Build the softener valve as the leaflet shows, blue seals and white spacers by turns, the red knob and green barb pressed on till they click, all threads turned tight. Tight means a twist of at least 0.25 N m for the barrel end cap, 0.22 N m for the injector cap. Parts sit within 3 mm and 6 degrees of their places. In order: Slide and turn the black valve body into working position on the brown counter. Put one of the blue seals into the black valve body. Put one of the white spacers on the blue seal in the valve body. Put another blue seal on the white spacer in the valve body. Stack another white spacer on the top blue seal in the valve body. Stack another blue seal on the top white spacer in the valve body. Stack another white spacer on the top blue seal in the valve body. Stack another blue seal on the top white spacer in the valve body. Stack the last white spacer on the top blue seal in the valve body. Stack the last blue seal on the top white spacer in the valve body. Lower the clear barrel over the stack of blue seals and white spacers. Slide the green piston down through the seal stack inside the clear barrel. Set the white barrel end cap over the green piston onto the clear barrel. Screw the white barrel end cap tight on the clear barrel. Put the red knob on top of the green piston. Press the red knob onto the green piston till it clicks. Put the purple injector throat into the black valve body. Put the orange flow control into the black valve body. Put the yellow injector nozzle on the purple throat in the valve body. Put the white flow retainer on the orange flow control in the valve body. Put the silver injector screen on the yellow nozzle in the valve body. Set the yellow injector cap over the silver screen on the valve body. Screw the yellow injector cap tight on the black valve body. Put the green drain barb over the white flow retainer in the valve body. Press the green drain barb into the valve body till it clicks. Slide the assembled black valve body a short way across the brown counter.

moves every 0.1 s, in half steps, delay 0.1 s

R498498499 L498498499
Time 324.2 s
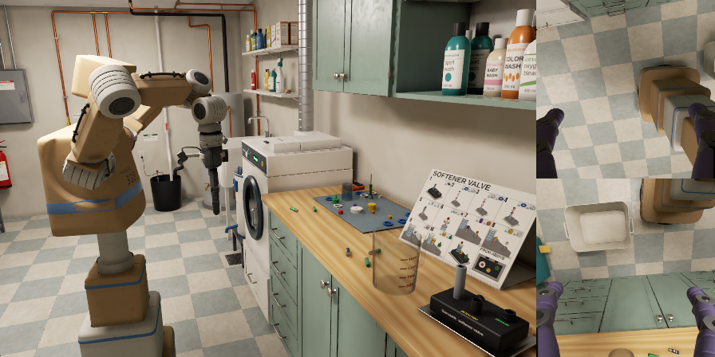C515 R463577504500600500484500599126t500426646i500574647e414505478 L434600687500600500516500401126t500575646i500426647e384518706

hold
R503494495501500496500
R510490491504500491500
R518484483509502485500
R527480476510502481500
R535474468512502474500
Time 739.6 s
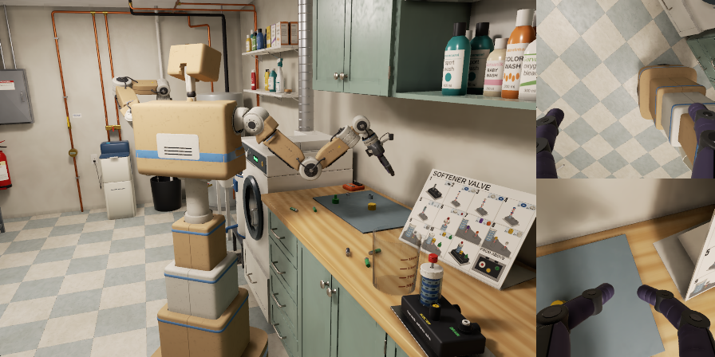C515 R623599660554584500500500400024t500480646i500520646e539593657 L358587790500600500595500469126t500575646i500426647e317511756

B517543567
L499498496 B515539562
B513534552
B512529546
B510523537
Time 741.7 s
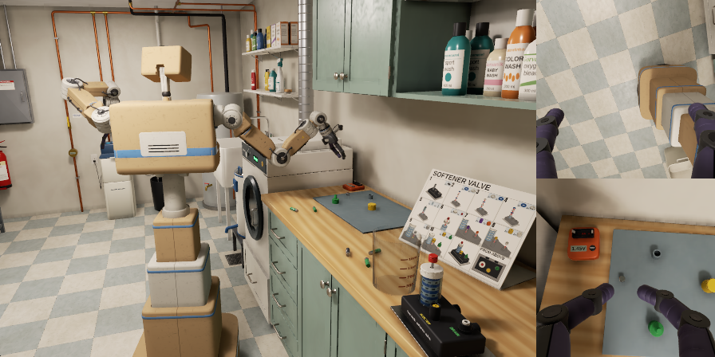C515 R591602744551584518532500405024t500480646i500520646e511594714 L297588782500600500600500501126t500575646i500426647e269511737

R526598514500498500500
R526602514
R524602512
R520592511
R514570507
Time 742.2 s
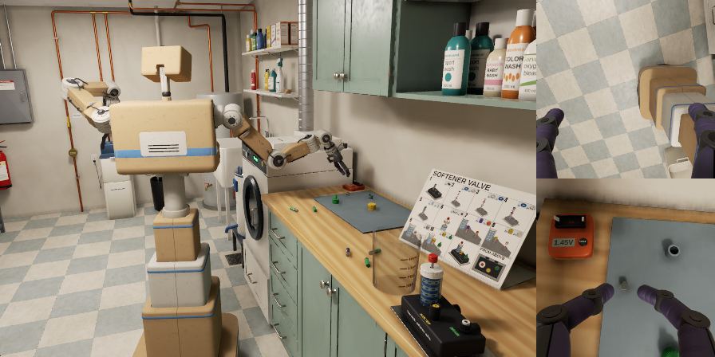C515 R598628748550585518533500406024t500480646i500520646e506597717 L297588782500600500600500501126t500575646i500426647e269511737

R507546502
R502520499
hold
hold
R498496499
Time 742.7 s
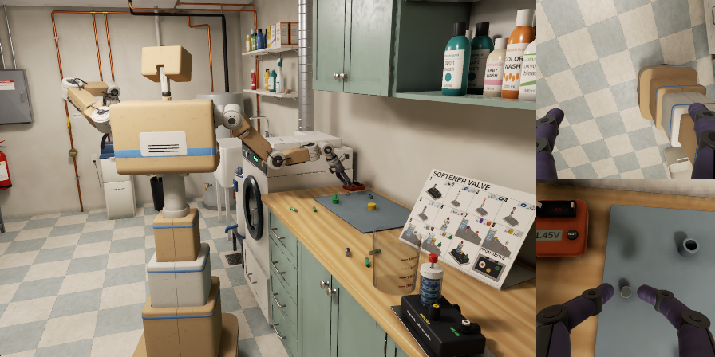C515 R600639750551584518533500406024t500480646i500520646e506597718 L297588782500600500600500501126t500575646i500426647e269511737

hold
R498496501
R498496501
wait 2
R499504498
R499516496
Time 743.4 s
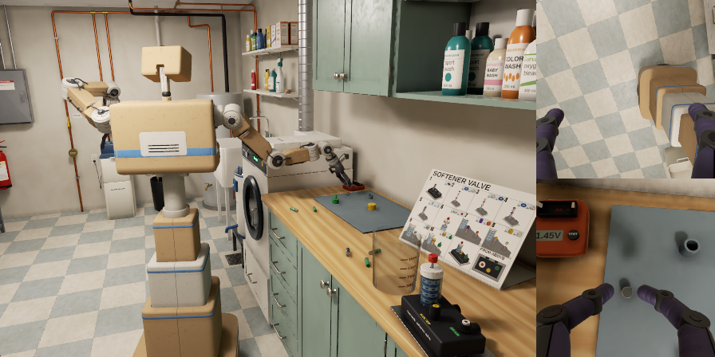C515 R600639750551584518533500406024t500480646i500520646e506597718 L297588782500600500600500501126t500575646i500426647e269511737

R501528496
R501538496499498498500
R499536496
R497530497
R499516498
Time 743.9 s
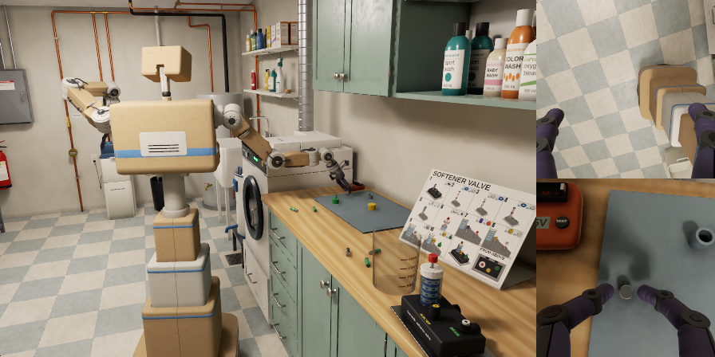C515 R600648749551584518534500406024t500480646i500520646e506597718 L297588782500600500600500501126t500575646i500426647e269511737

R499506498
hold
hold
hold
Rt500505500i500495500
hold
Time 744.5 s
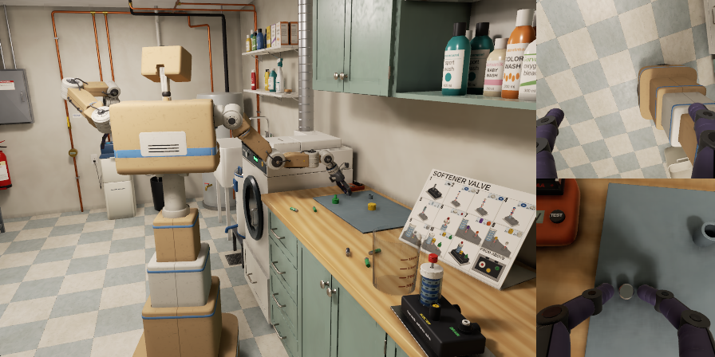C515 R601650749551584518534500406023t500480646i500520646e506597718 L297588782500600500600500501126t500575646i500426647e269511737

Rt500505500
Rt500505500i500495500
Rt500505500i500495500
Rt500501499i500498499
Rt500504498i500493497
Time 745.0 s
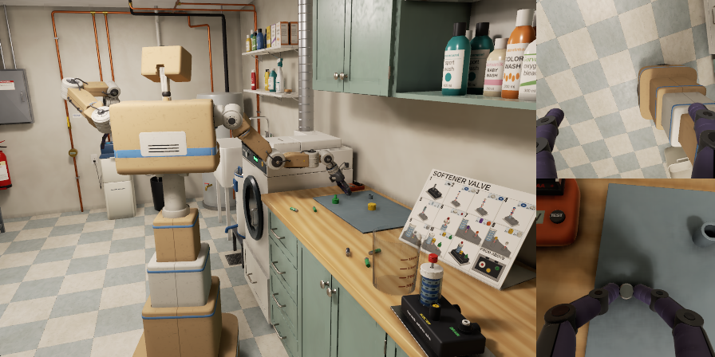C515 R601650749551584518534500406013t500486647i500515647e506597718 L297588782500600500600500501126t500575646i500426647e269511737

Rt500507496i500488494
R499494498t500508497i500487495
R498490499t500509497
R498482499t500508497
R497476497502498499500
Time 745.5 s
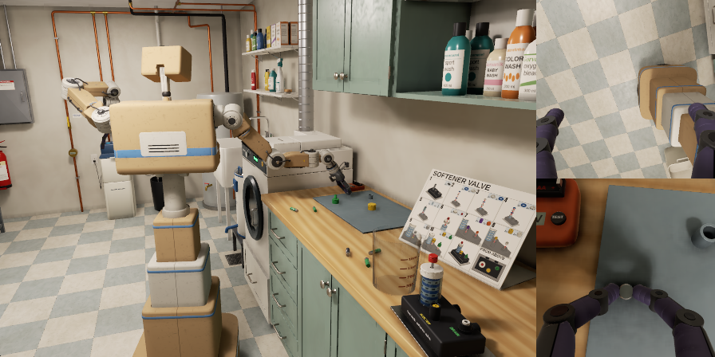C515 R601649750552584518534500406011t500486646i500514646e506597718 L297588782500600500600500501126t500575646i500426647e269511737

R497468495501496498500e497506490
R496462493501494498500
R495454489501488498500
R493440487503480495500
R490426484504474493500
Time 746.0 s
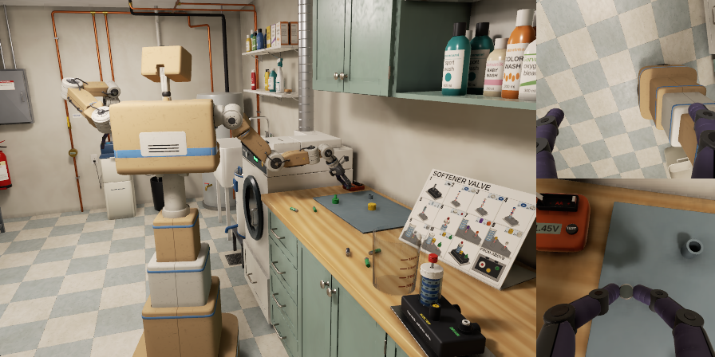C515 R600640748552582523540500408011t500487646i500514646e505598717 L297588782500600500600500501126t500575646i500426647e269511737

R488416478504470493500
R490410476504466493500
R490410476506464492500
R490414476508466492500
R490412476508464492500
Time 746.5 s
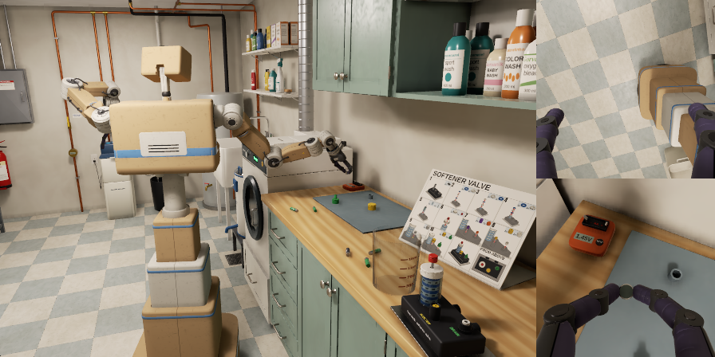C515 R597618743548577541565500424011t500487646i500514646e505596723 L297588782500600500600500501126t500575646i500426647e269511737

R492416475507466494500
R492418475507466494500
R493432481507472496500
R495450487505480497500
R496468491504488499500
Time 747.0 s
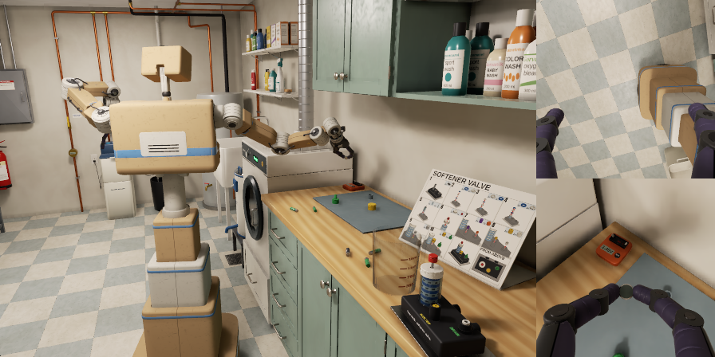C515 R595599739539571558583500445011t500487646i500514646e515580730 L297588782500600500600500501126t500575646i500426647e269511737

hold
hold
R498496499
hold
B499499498
B498495491
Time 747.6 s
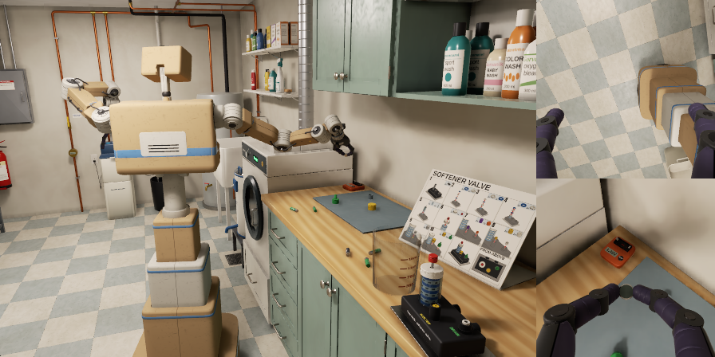C515 R595597738537571560585500448011t500487646i500514646e517577730 L297588782500600500600500501126t500575646i500426647e269511737

B495489482
B492482473
B488476463
B485471453
B483467446
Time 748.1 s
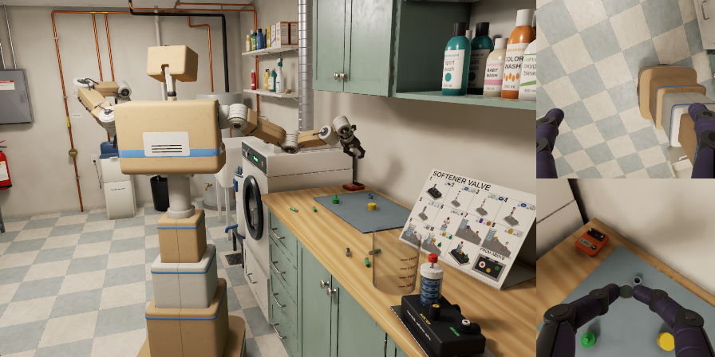C515 R607596714543571557580500440011t500487646i500514646e527577716 L314588786500600500600500492126t500575646i500426647e280511743

B481462438
B478459432
B476456427
B475453423
B474451419
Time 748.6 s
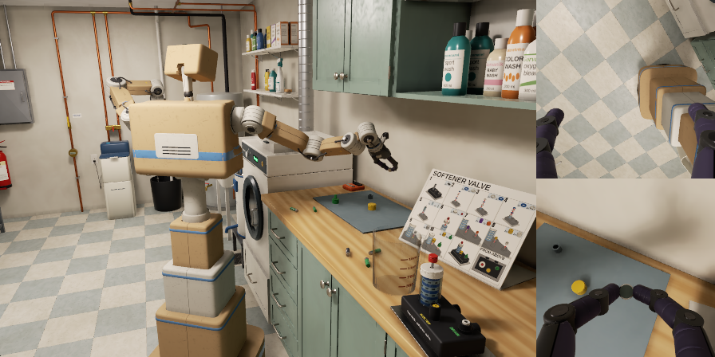C515 R626597649555571545563500422011t500487646i500514646e548577673 L360588790500600500595500468126t500575646i500426647e314511756

B473450418
B472449416
B472449416
B473450418
B475454423
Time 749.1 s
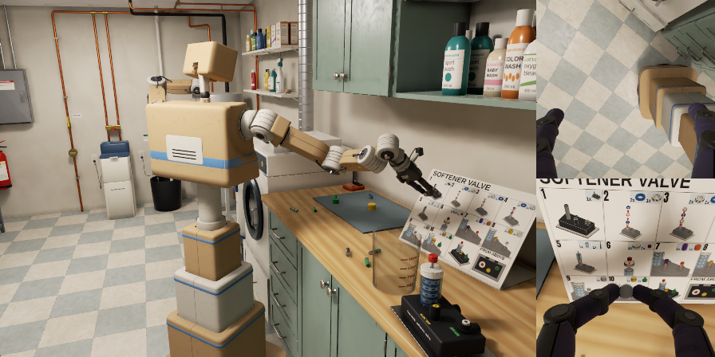C515 R628597564566571526537500407011t500487646i500514646e561577610 L417588778500600500581500441126t500575646i500426647e363511760

B476455426
B477458431
B479461437
B482466444
B486471453
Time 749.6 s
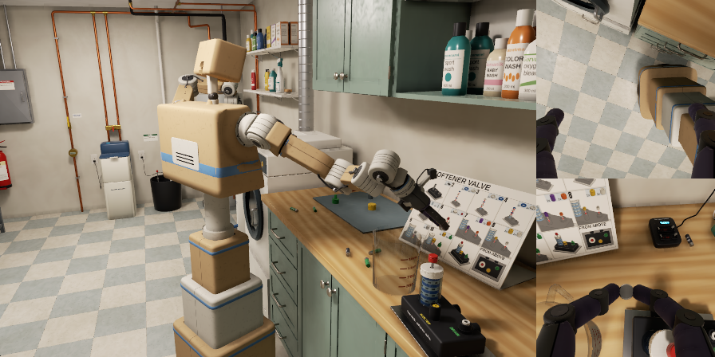C515 R610597494570571509512500401011t500487646i500514646e556577555 L459588755500600500563500422126t500575646i500426647e404511751

B488476460
B491482470
B494487480
B497493490
hold
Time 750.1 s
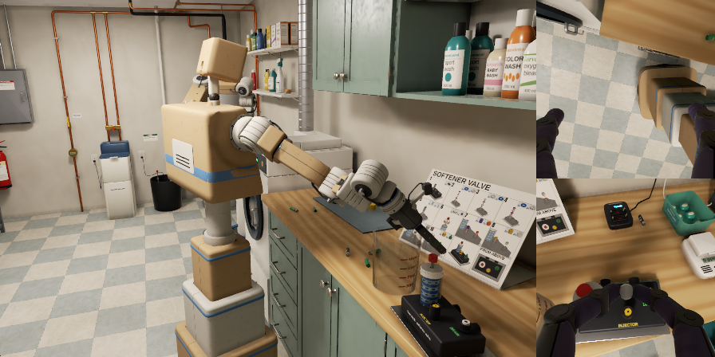C515 R595597465571571500500500400011t500487646i500514646e548577528 L477588742500600500554500416126t500575646i500426647e423511743

hold
hold
hold
hold
hold
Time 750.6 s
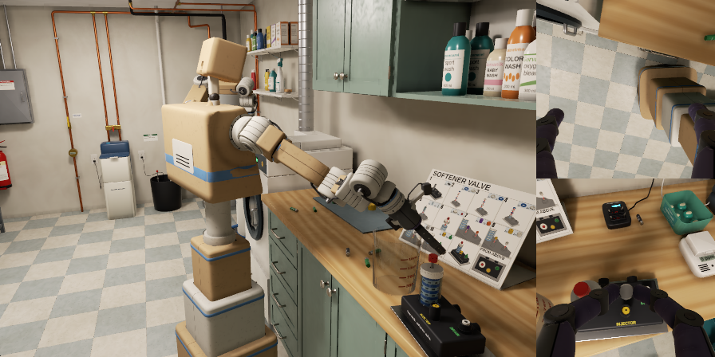C515 R595597465571571500500500400011t500487646i500514646e547577527 L477588742500600500553500415126t500575646i500426647e424511742

hold
hold
R494508500501498502500
R491522498500496506500
R488544495499492511500
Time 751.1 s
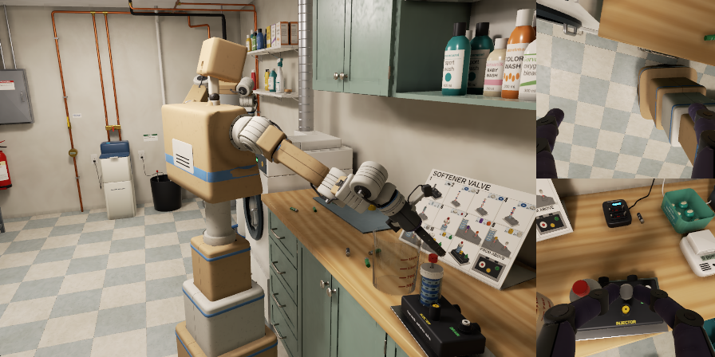C515 R595598465570571501501500400011t500487646i500514646e547577526 L477588742500600500553500415126t500575646i500426647e424511742

R486562495500488515500
R484572496498486517500
R483576496498488517500
R484576496498488515500
R487568497497490513500
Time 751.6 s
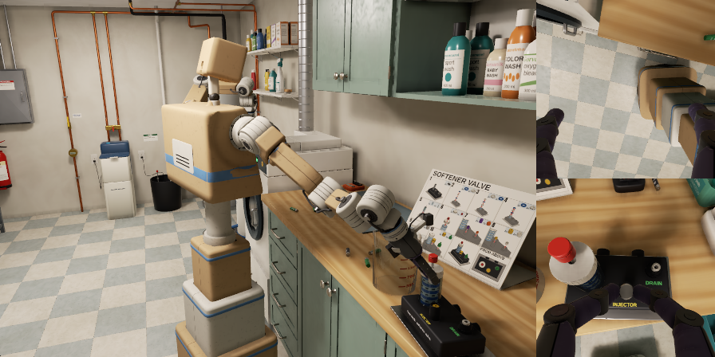C515 R592617464559580507512500401011t500487646i500514646e540583522 L477588741500600500553500415126t500575646i500426647e424511742

R489550499498494509500
R494532500499498504500
R496514499499498502500
hold
hold
